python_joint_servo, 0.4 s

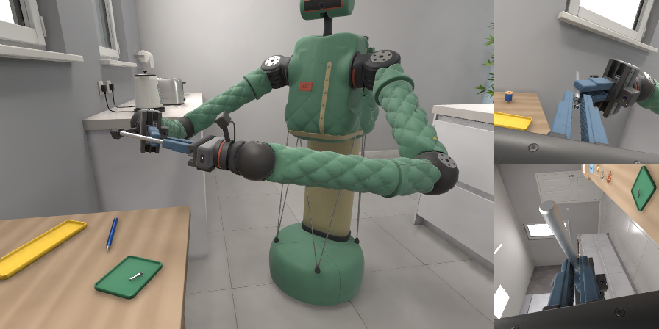R joints 53 36 -49 91 -68 26 -149, 950 -65 195, 49 87 -3, 13 -10 -99, 9. L joints 55 30 -55 86 -37 26 -81, 942 -21 191, 35 -93 14, -93 -35 -1, 12. Torso joints 598. Camera 1354 505 348, -77 -56 -31, -59 81 -1
right.servo_j([0.923, 0.625, -0.851, 1.594, -1.193, 0.461, -2.604])
right.gripper.move(0.009)
left.servo_j([0.961, 0.523, -0.955, 1.501, -0.653, 0.454, -1.407])
left.gripper.move(0.012)
torso.move(0.598)

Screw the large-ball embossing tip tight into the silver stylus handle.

right.gripper.move(0.000)
left.servo_j([1.062, 0.577, -1.124, 1.507, -0.343, 0.389, -0.726])
